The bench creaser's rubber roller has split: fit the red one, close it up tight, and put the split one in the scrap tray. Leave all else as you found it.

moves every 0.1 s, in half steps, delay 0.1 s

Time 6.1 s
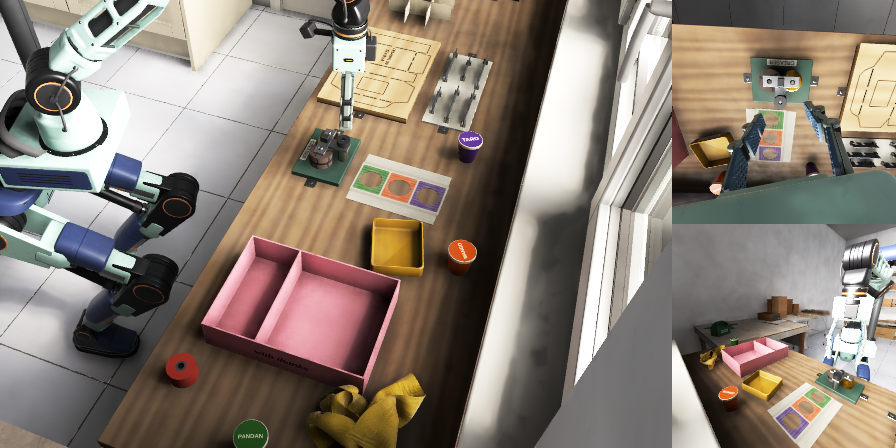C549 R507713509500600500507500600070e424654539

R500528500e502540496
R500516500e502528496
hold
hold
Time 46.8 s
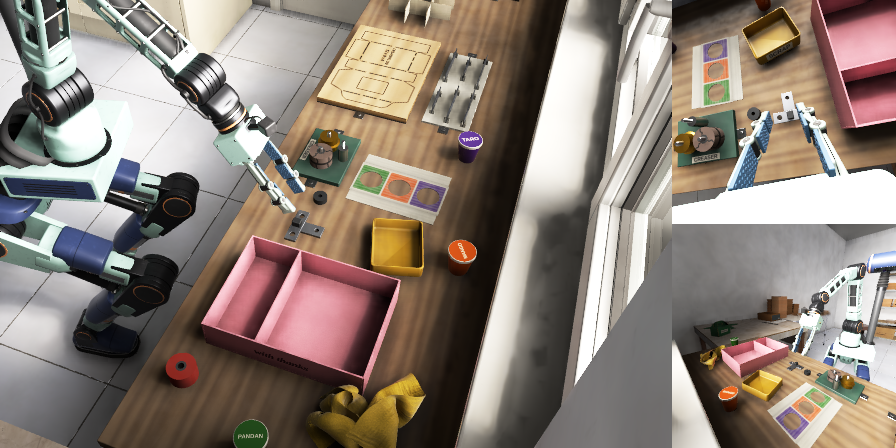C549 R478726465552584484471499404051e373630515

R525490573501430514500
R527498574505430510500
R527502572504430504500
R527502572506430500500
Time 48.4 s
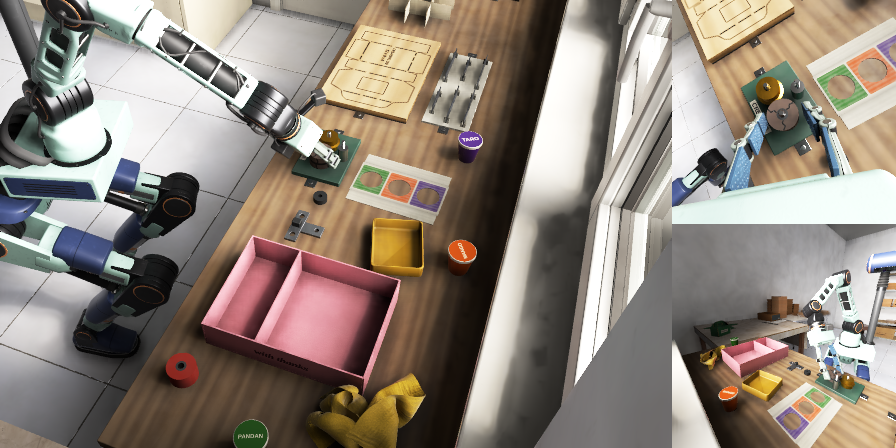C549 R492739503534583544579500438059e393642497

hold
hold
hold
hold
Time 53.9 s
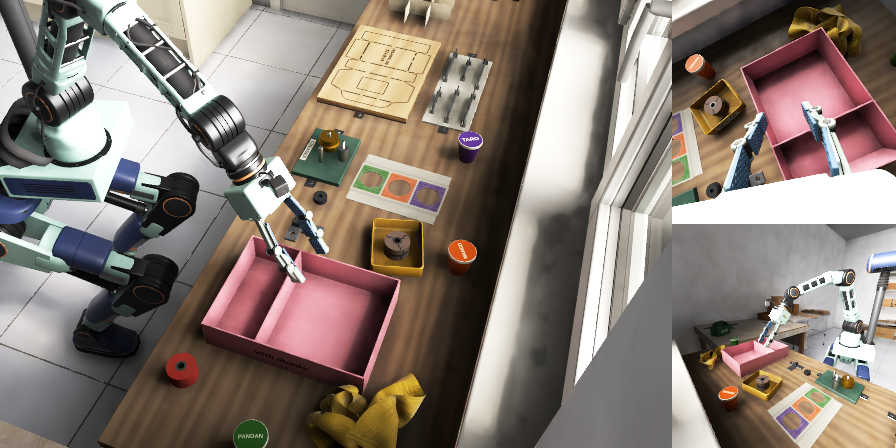C549 R484721418548581467444500417063e391639501

R401500434500510500500
R404500436498510500500
R399500432498510498500
R401498434498510498500
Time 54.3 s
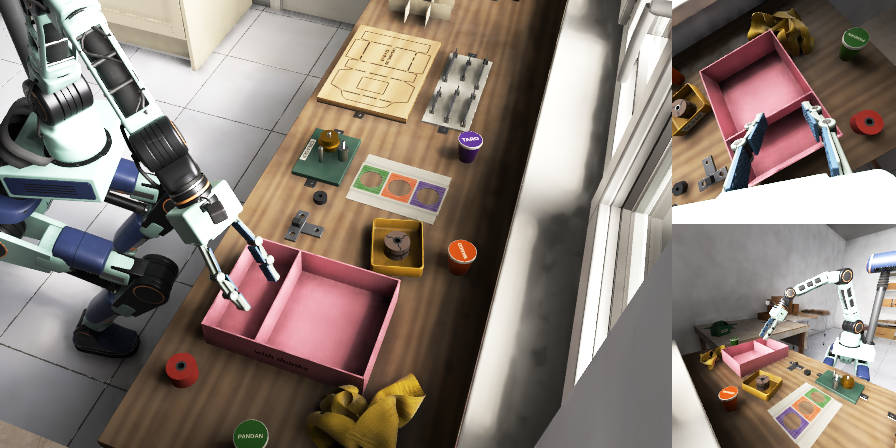C549 R462721404546581463438499421063e382637498

R399502434500510498500
R404502438500510498500
R414514440498510498500
R433528450498508500500
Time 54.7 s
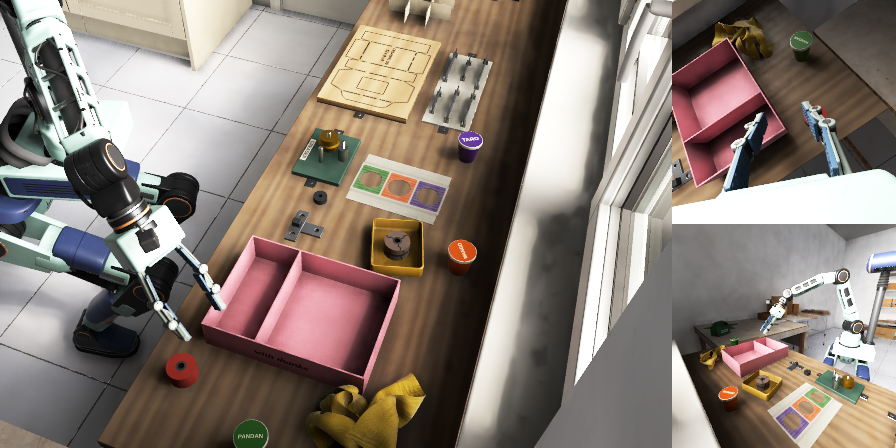C549 R440721390545580460433500426063e374636494

R464542468
R491546485
R502532496
R500512500
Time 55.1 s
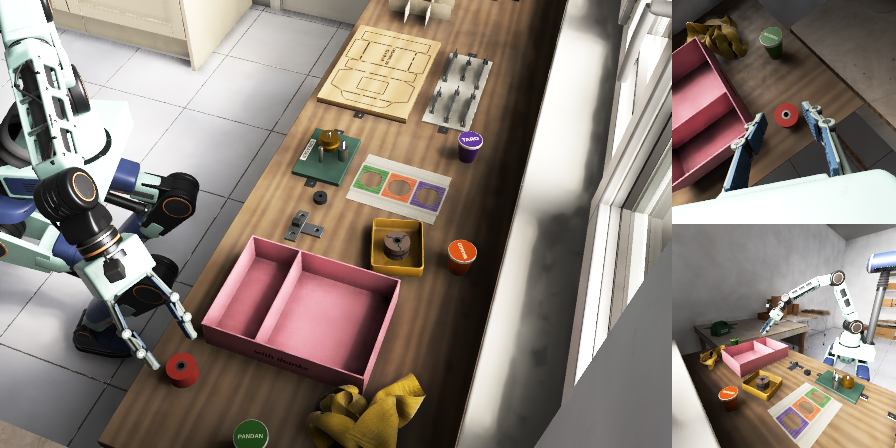C549 R431729382544579458430500428063e373639488

hold
hold
hold
R500512502
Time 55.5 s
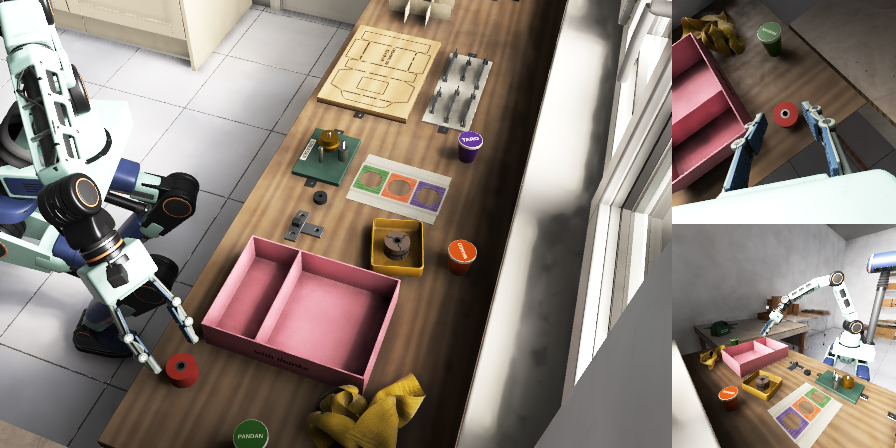C549 R431731382544579457430500428063e373639487

R500526502500500498500
R506536496
R509536491
R509528491
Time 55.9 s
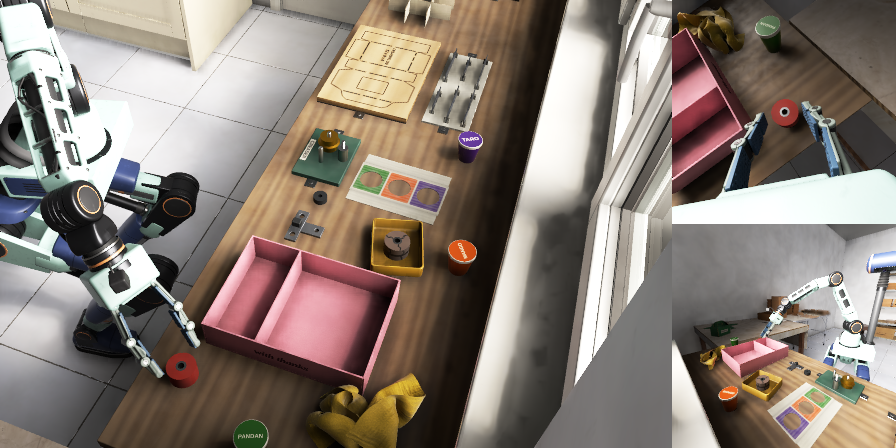C549 R431736382544579457430500428063e373640485

R506520496
R504516498
R502514498
R502510498
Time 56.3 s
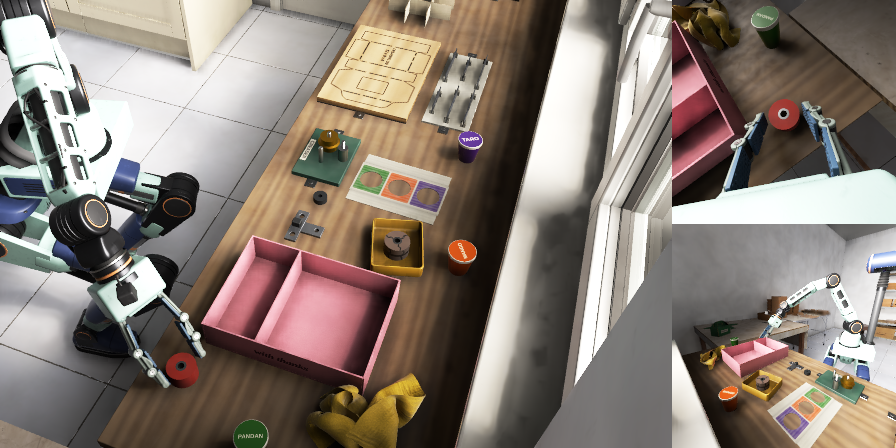C549 R433741381544579457430500428063e374642482

hold
hold
R500500500500500500475
hold
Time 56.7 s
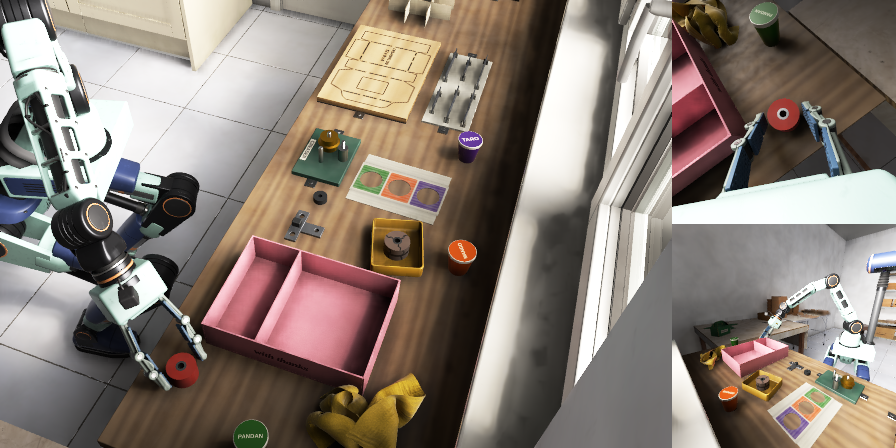C549 R433742380544579457430500428063e374643481

hold
hold
hold
hold
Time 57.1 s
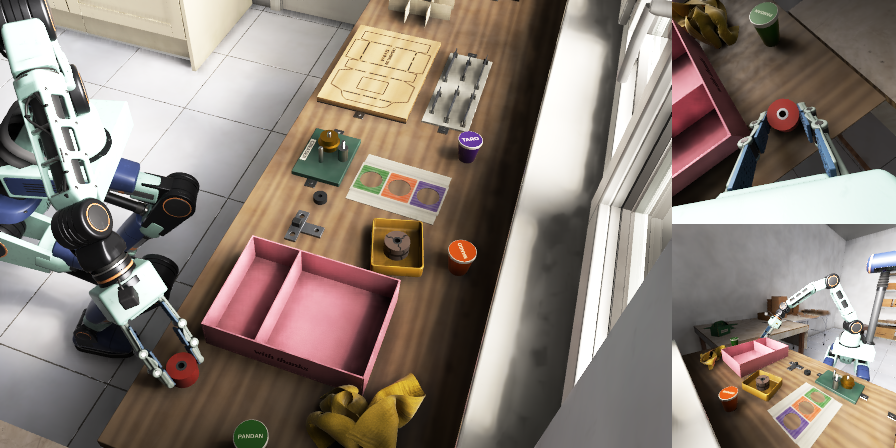C549 R433742380544579457430500428048e374643481

hold
hold
R500486500
R500472500
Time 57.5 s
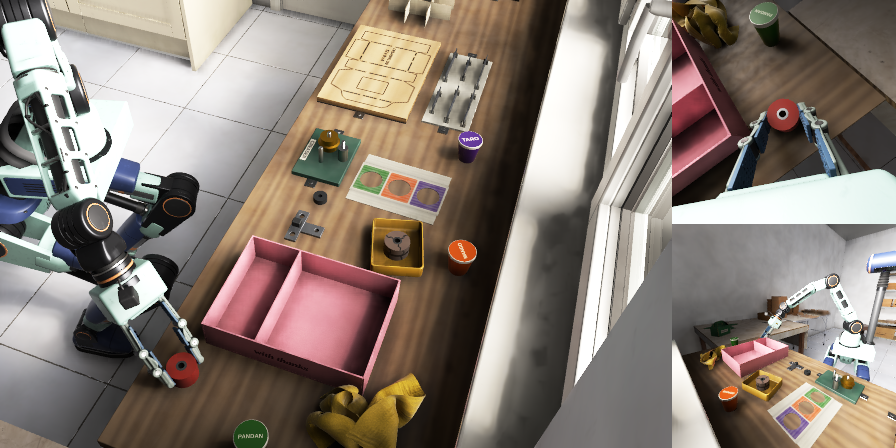C549 R433742380544579458430500428048e374643481

R500462500
R500458500
R500428502
R505404512498496500500
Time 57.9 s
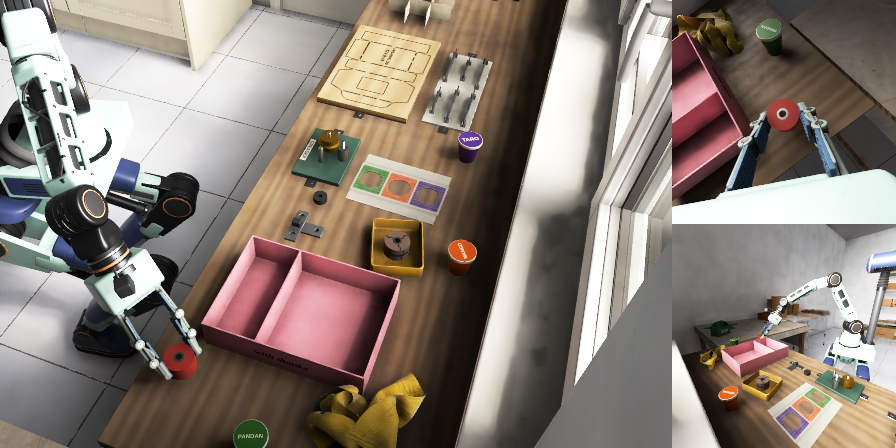C549 R433733381544579457430500428048e374641484

R521416547498482500500
R539446582500468500500
R551474603500460500500
R556490615500454500500
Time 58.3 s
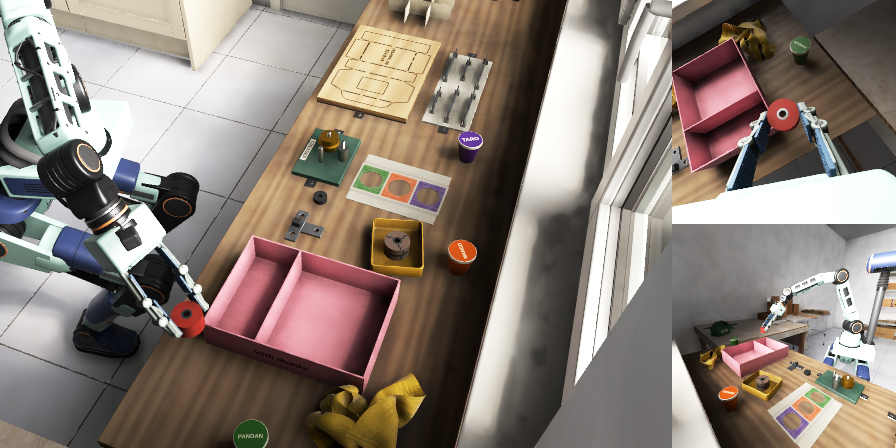C549 R439717393551579464443500418048e371636494

R558500616502454500500
R558500616502454500500
R558502616502454500500
R556500617500454500500
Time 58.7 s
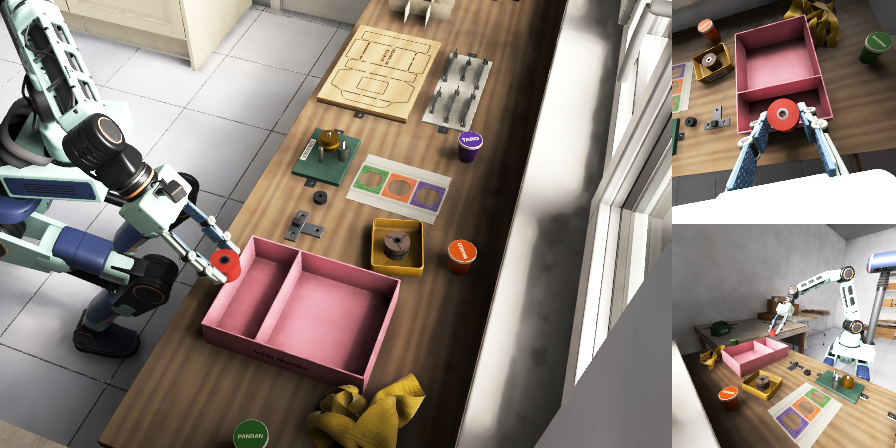C549 R452717418559579484474499403048e368633501

R556500617500452500500
R556498617502454500500
R556500617502454500500
R556500617502454498500
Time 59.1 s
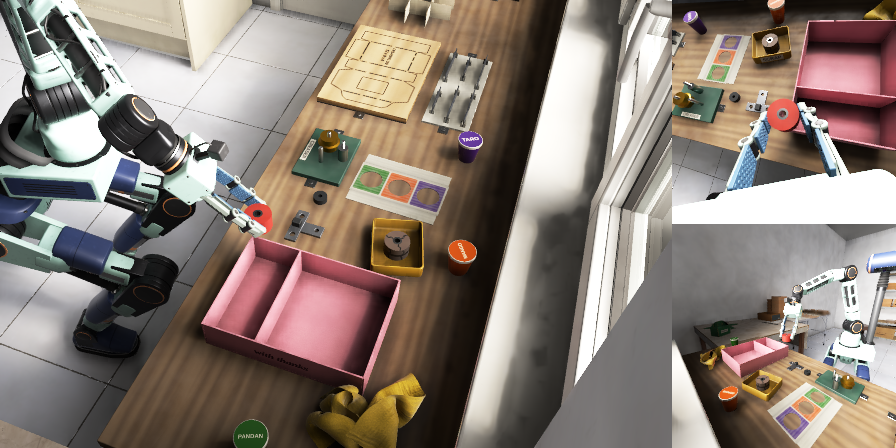C549 R464717444561579505509500400048e369632504

R554500615500454498500
R554500615500454500500
R554500617500454500500
R554500615502454500500
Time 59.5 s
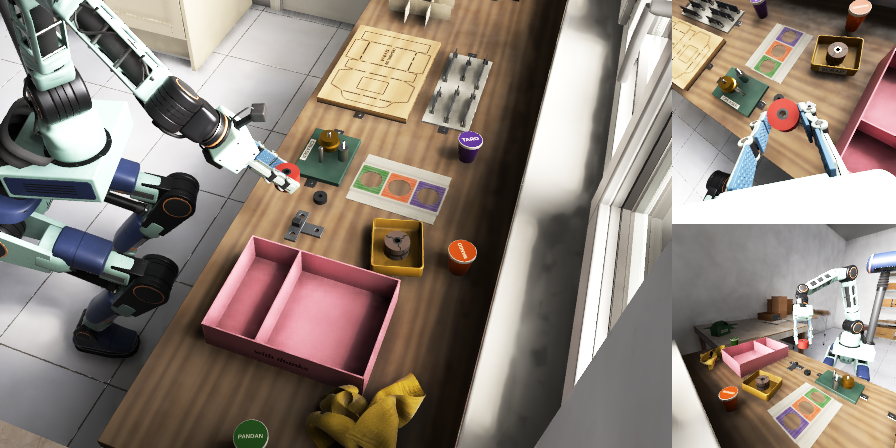C549 R476717470555579526543500410048e373632504

R554498613502456500500
R553502611500456500500
R547512601500460498500
R537524582502468498500
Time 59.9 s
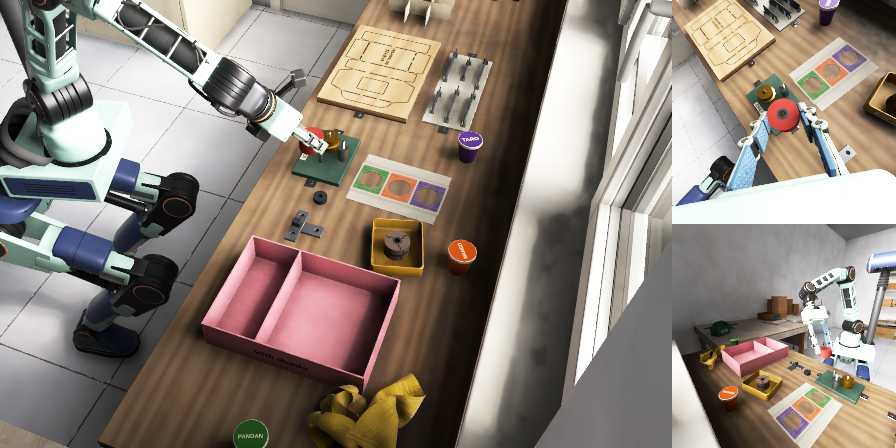C549 R488717494543580543571500429048e382635502

R521536547502482498500
R507542518
R500526500
hold
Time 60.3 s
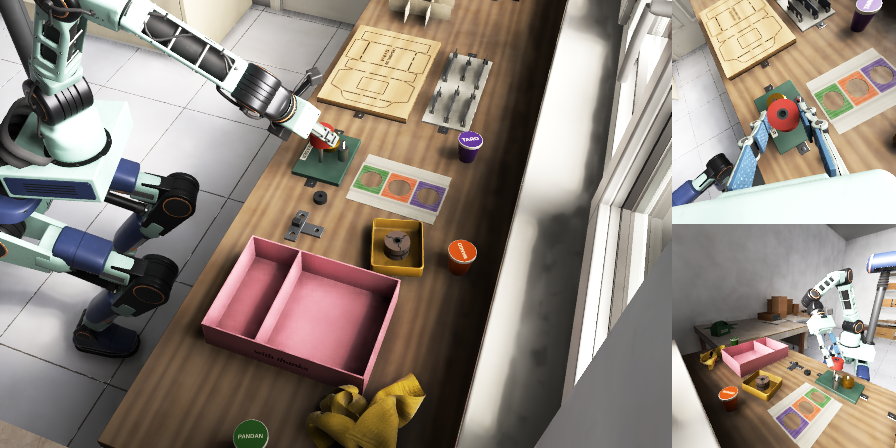C549 R492725503538579548578500438048e389639499

R500500498
hold
hold
R498508500
R498516500
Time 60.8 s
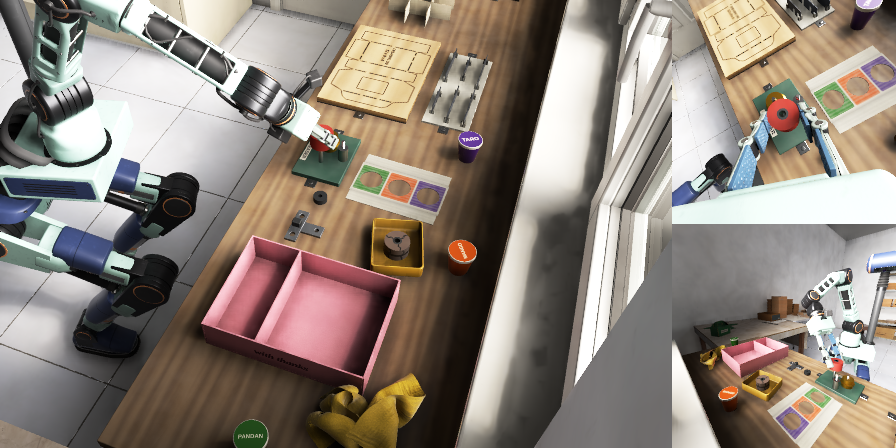C549 R493726503539579548578500438048e389639499

R498518500
R500518500
R500524500
R500534500
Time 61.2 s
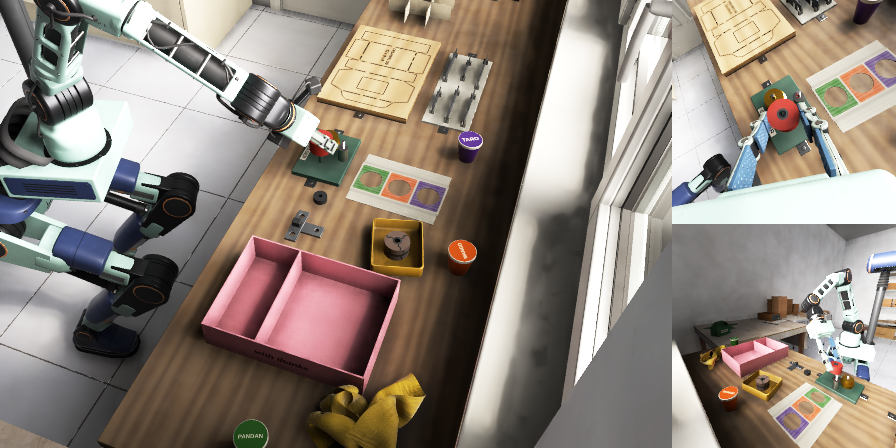C549 R492730503539579548578500438048e390640498

R500538498
R500536498
R500526498
R500516500
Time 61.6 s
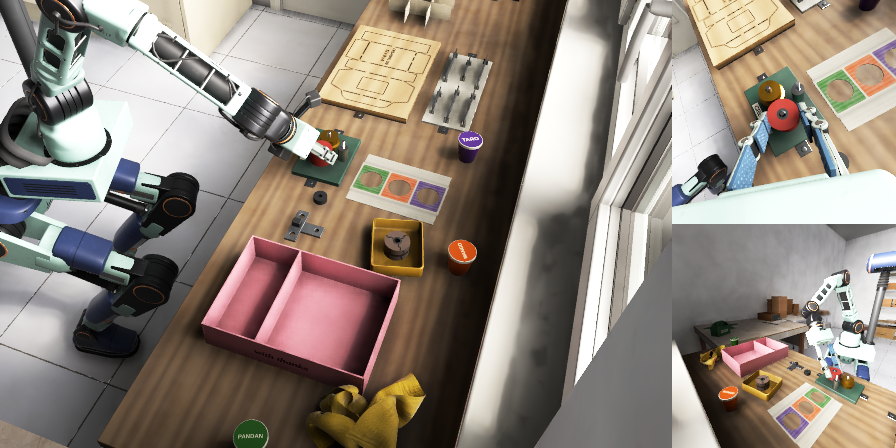C549 R492738503539579548578500438048e392642496

R500508500
hold
hold
R500502500500500500514
hold
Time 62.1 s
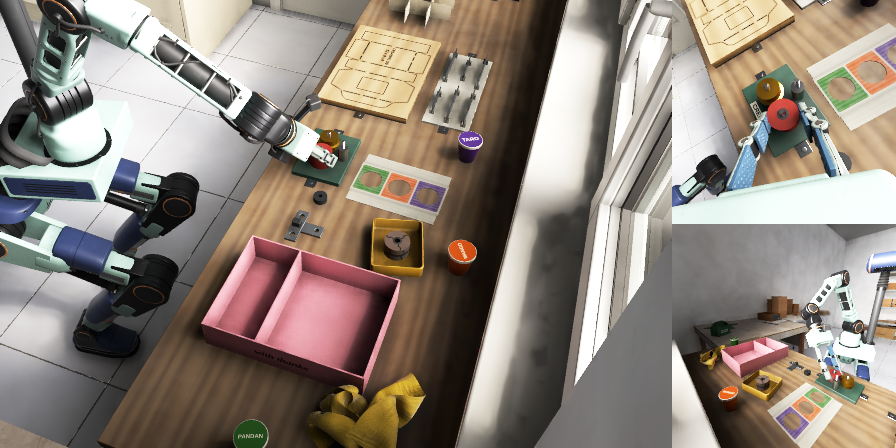C549 R492739503539579548578500438048e392642495

hold
R500500500
R500492498
R498478496
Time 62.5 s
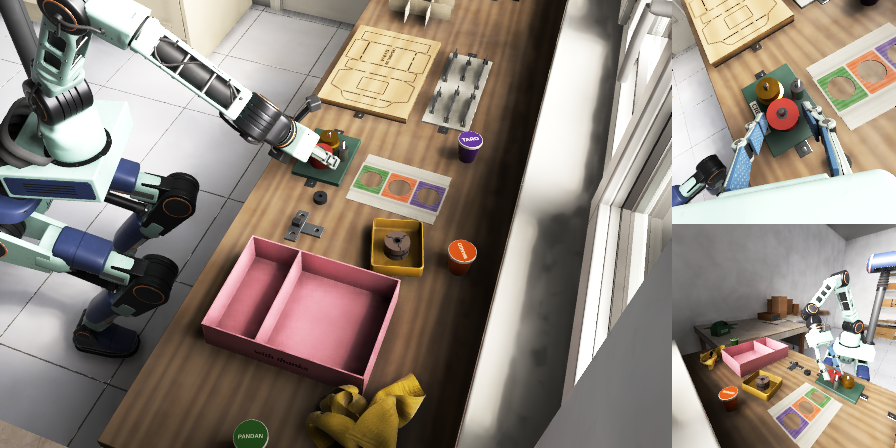C549 R492739503539579548578500438062e392643495

R496466494
R494464494
R491456485498508504500
R486444467497522510500
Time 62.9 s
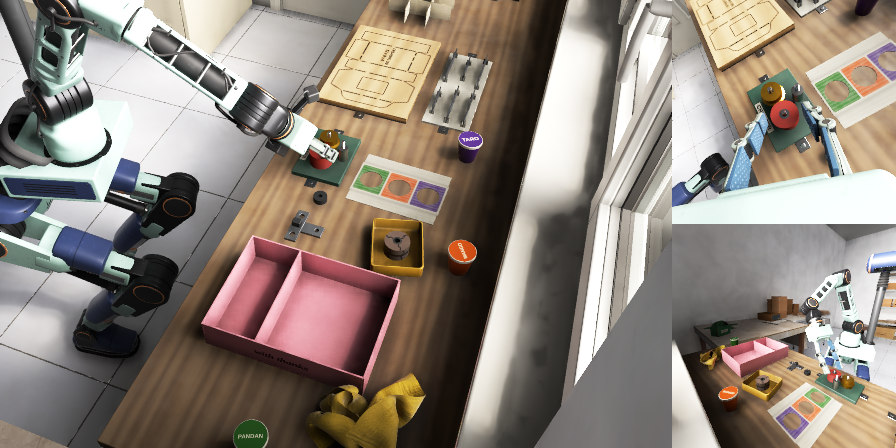C549 R491732502539579548578500437062e390641497

R477452449493540514468
R472478434491560517500
R471496428491570515500
R471500424493574511500
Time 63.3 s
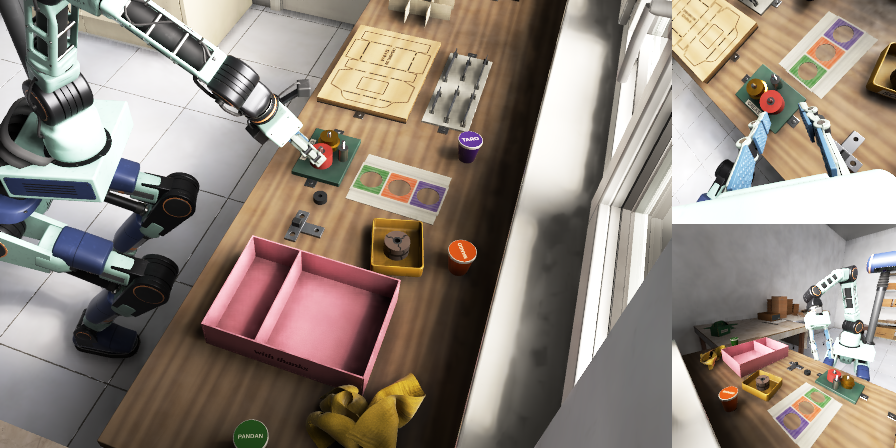C549 R486724489544585528550503413046e382635505

R471500426494574504500
R471502426494574500500
R471506424496574494500
R471514426495572488500
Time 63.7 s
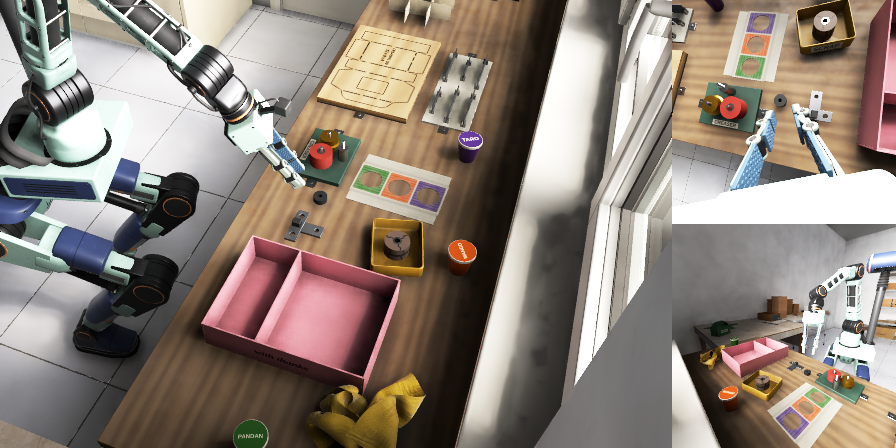C549 R479724473550587498496500400030e374631513

R476528443497556488500
R490546473500528494500
R497544490500510500500
R498524498
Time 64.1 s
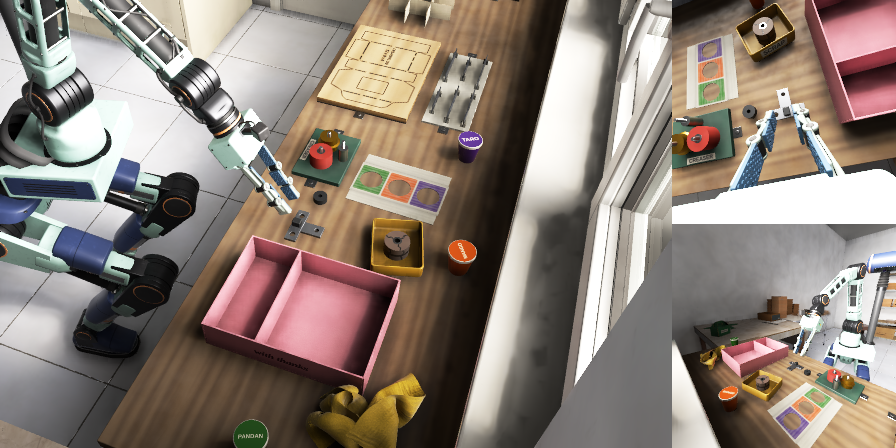C549 R475732463552583480464501407030e372630516

hold
hold
hold
hold
R506510498
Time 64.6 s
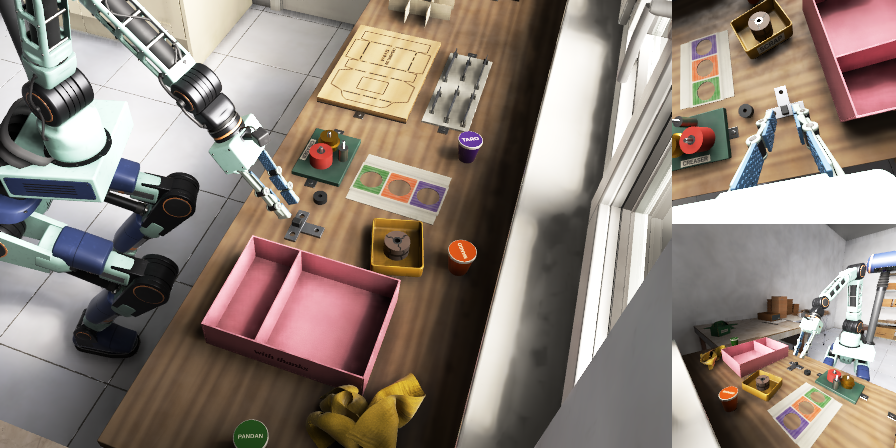C549 R475733463552583480464500407030e374630515

R510522495
R512526495500498500500
R512524495
R514522495
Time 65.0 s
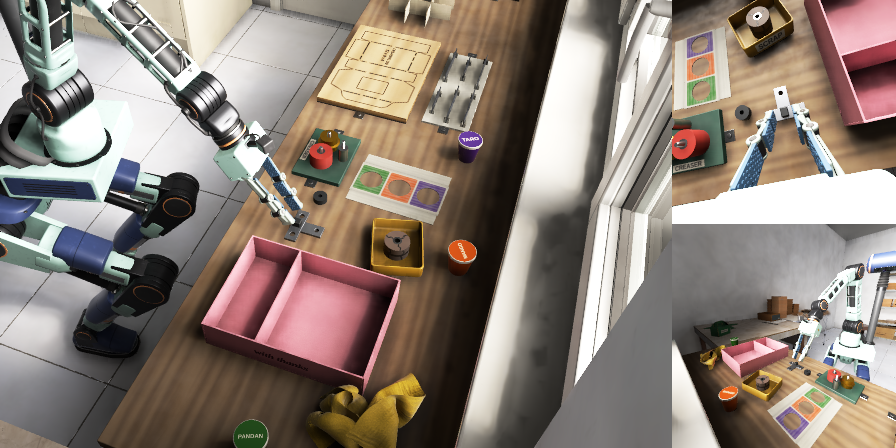C549 R477737462552583480464500407030e377631513

R514520495
R508512497
hold
hold
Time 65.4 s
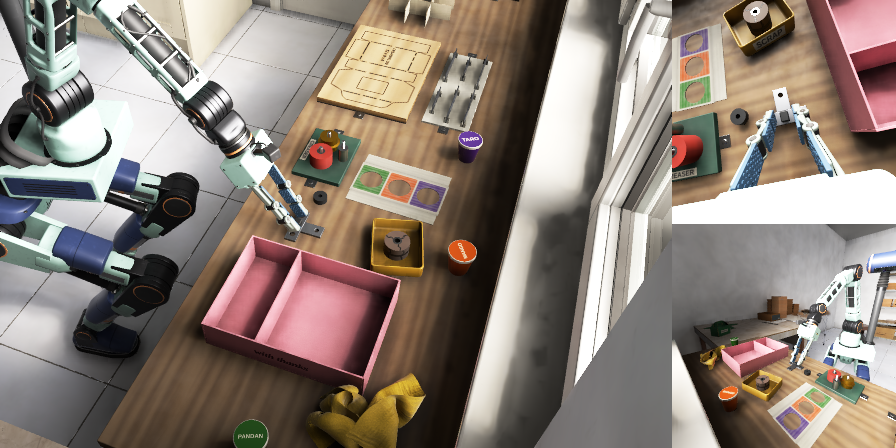C549 R480741461552583480464500407030e380633511

R500500500500500498477
hold
hold
hold
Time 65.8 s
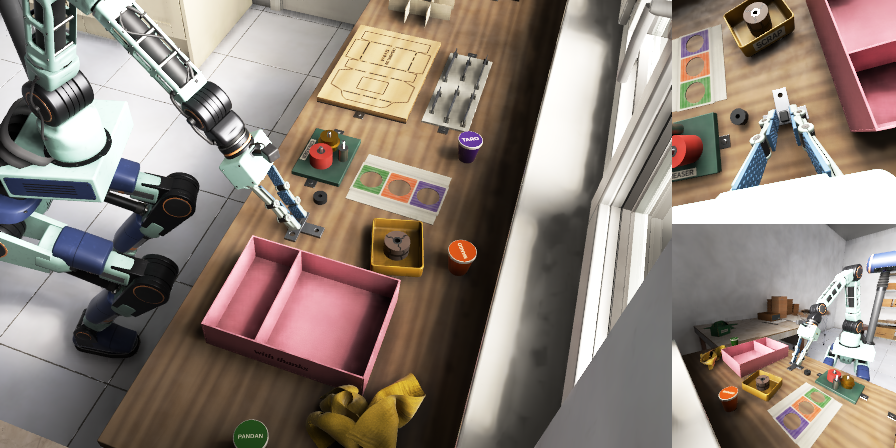C549 R479741461553583480464500407015e380633511

hold
hold
hold
hold
R500480500
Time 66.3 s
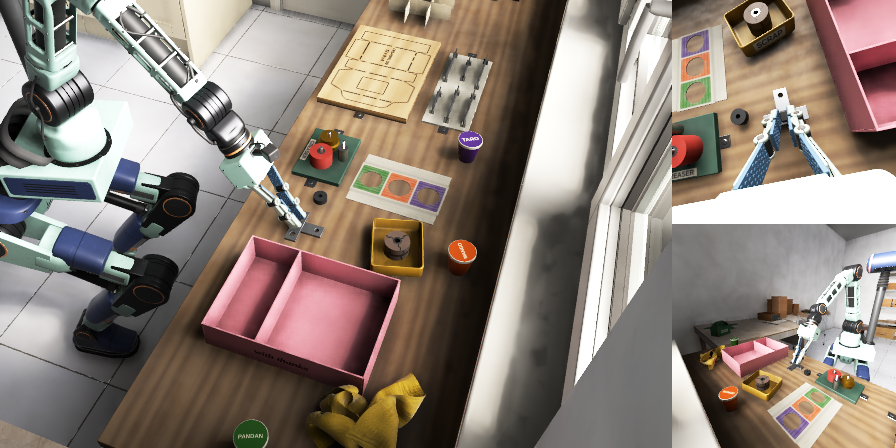C549 R479741461553583480464500407013e380633511

R500458500
R503434508
R506424524
R516438557
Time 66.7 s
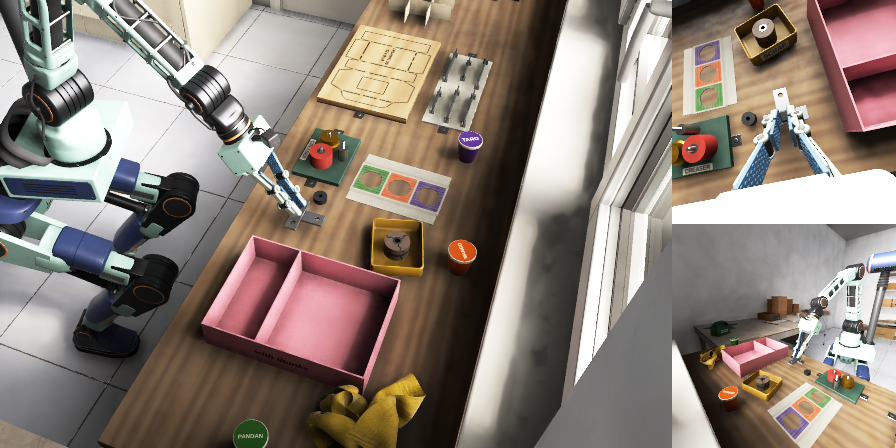C549 R480730463553583480464500407013e377631514

R526464586
R531482602
R529486606500500500500
R529486606
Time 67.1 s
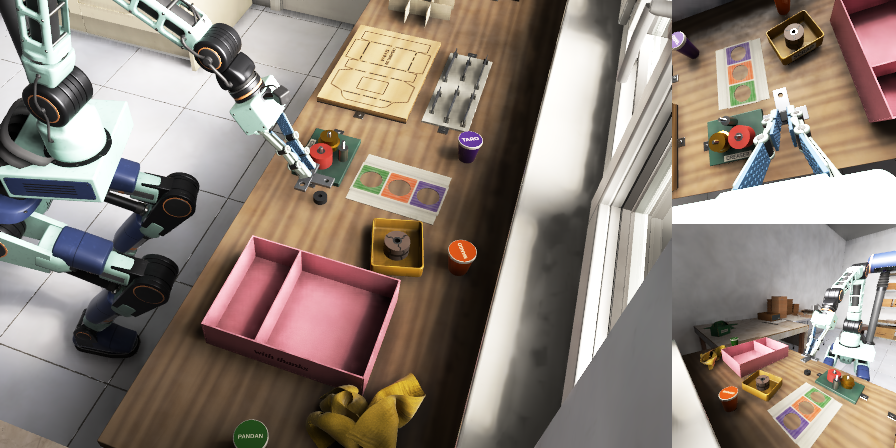C549 R486723482553583480464500407013e372630521

R529486604
R529488604
R526494594
R520508567
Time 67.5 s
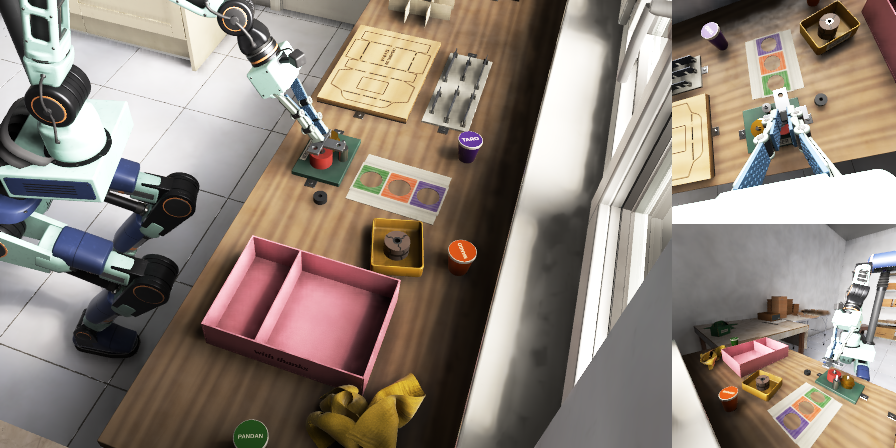C549 R492720505552583480464500407013e373629525

R510524531500500500500
R503520510
hold
hold
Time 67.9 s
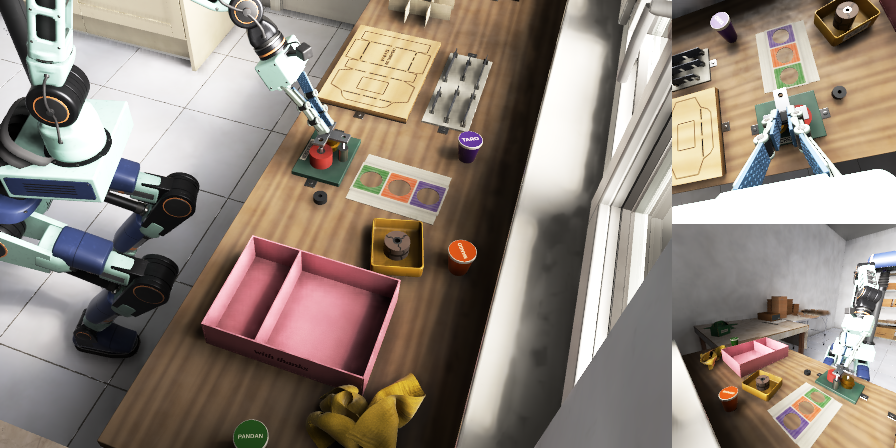C549 R494723512552583480464500407013e377630527

hold
R500500500500502500500
hold
hold
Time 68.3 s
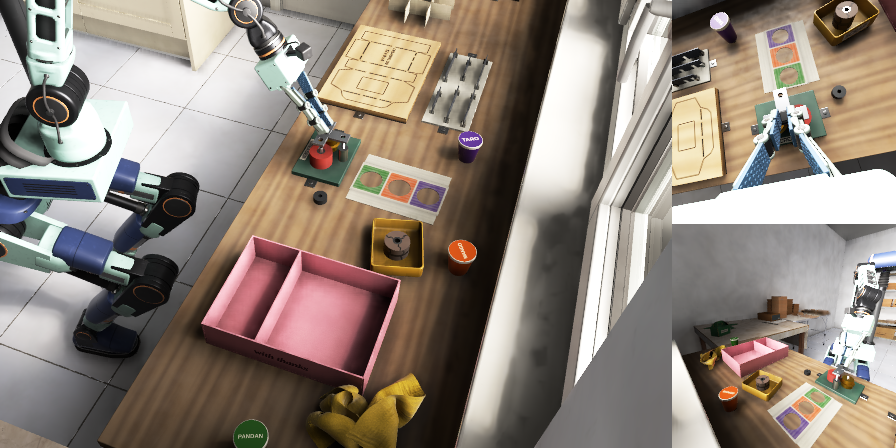C549 R494723512552583480464500407013e377630527

hold
R500504502
R502508502
R500512502
R500514502
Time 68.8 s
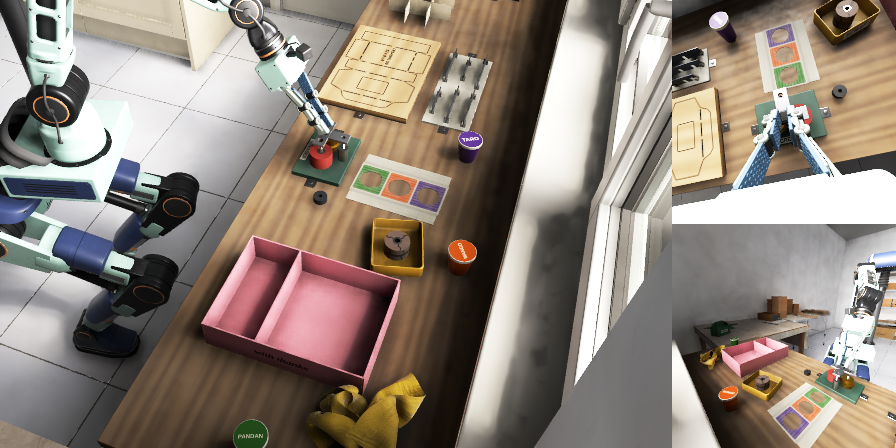C549 R494724512552583480463500407013e377630527

R500516500
R500518500
R500518500
R500516500
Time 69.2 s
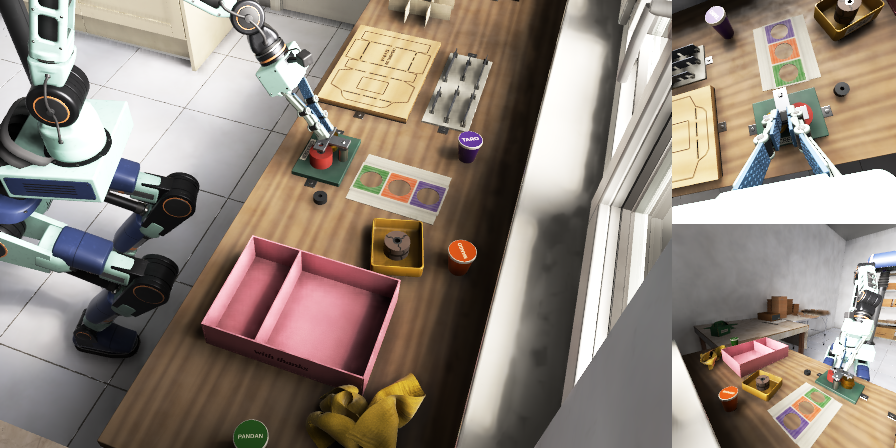C549 R494728512552583480463500407013e379631527

R500510500
hold
hold
R500500500500500502511
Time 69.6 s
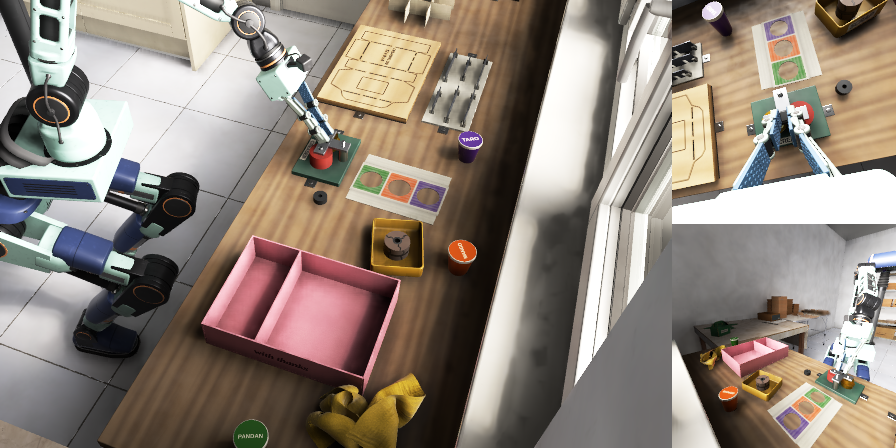C549 R494730512553583480464500407013e380631527

hold
R500500500500500500500
hold
R496490502
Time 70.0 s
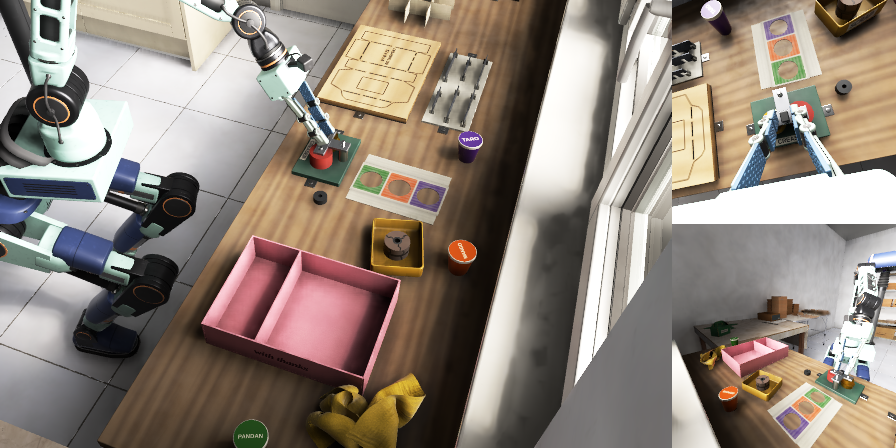C549 R494730512552583480464500407024e380631527

R492472503
R490454495496492506526
R489448481489476517500
R494458466484458525500
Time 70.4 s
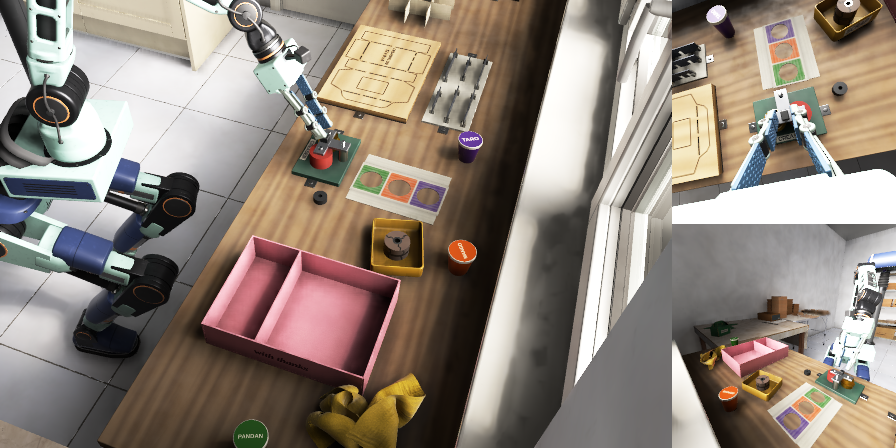C549 R493724512551584480466498406026e377630527

R499478456482444533500
R504496444482434537500
R506502437483426539500
R504500432485418541500
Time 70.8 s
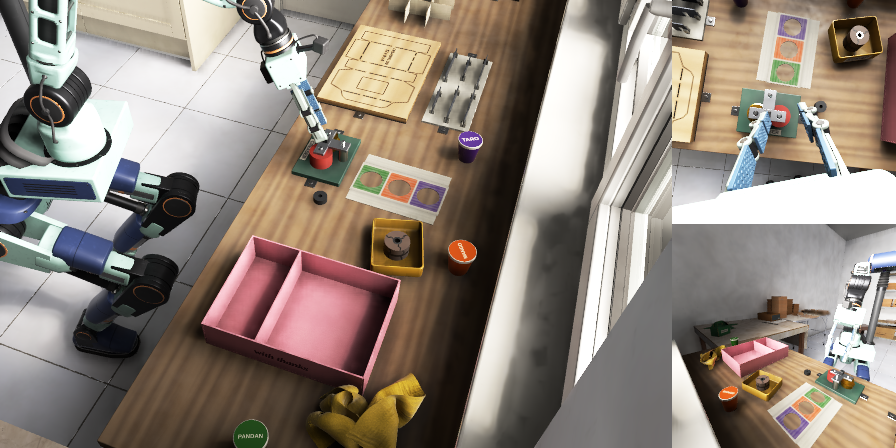C549 R492718502537592486507482402050e382632522

R503498430489412539500
R503500430494410536500
R504510434498408534500
R504524442502410528500
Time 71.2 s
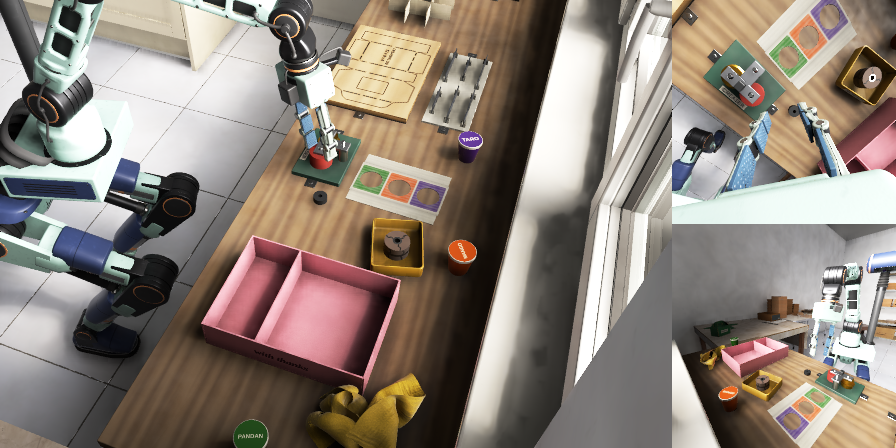C549 R493718487514599495569486429050e398640511

R501544462501422518500
R501558482501436508500
R502562494500450502500
R500556498500460500500
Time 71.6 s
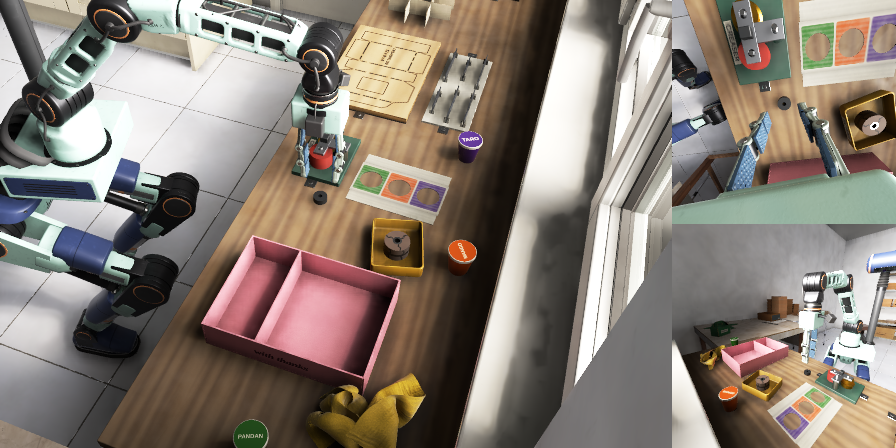C549 R493727478500600500598500480050e409651501

R500534500498476498500
hold
R500498502500500500500
hold
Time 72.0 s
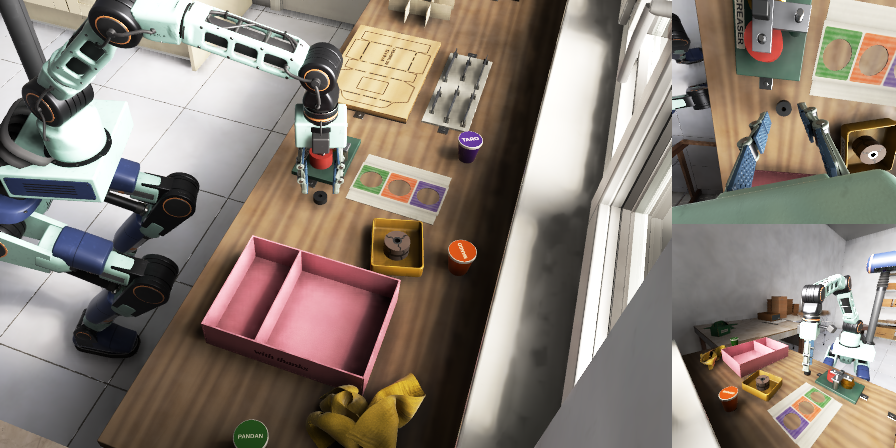C549 R493735478500600500600500500050e409651499

hold
hold
R500518500500504500500
R500534498500508500500
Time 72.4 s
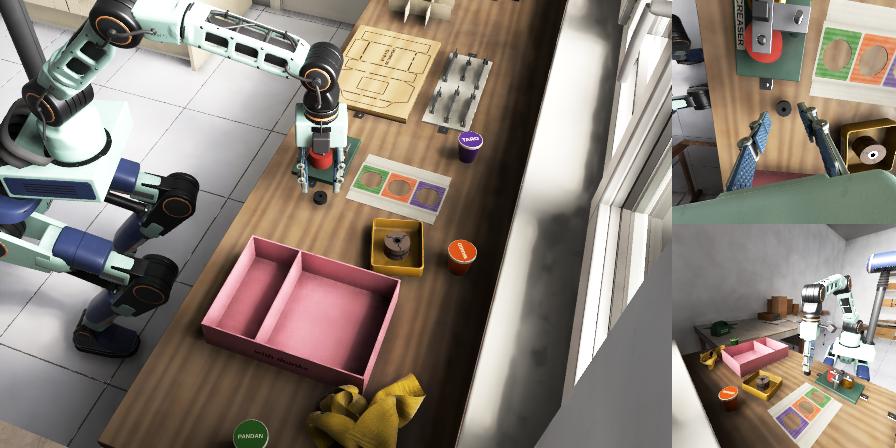C549 R493734478500600500600500499050e409652499

R500534498
R498522500
R500516500
R500514500
